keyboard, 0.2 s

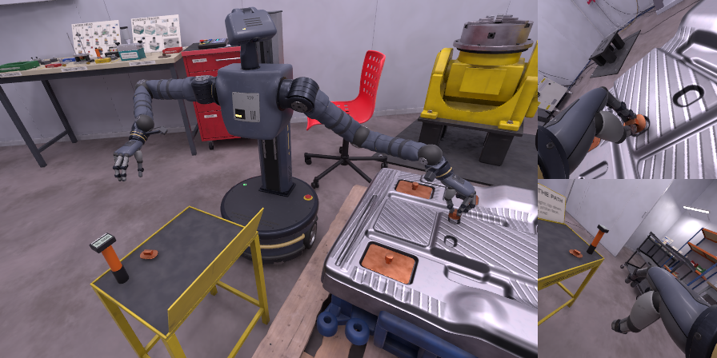R -557 519 891, -8 91 -40, -24 -41 -88, 78, tips 15 0 124, 23 93 126, 6 93 125, -10 40 66, -22 39 60. L 606 670 759, 10 99 -7, -81 12 57, 7, tips 15 -31 125, 25 -52 126, 6 -56 125, -10 -43 56, -22 -42 51. Base. Camera 1174, -4 54 84, 100 8 0

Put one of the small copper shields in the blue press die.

L> d1 f4 q5 j1 x7
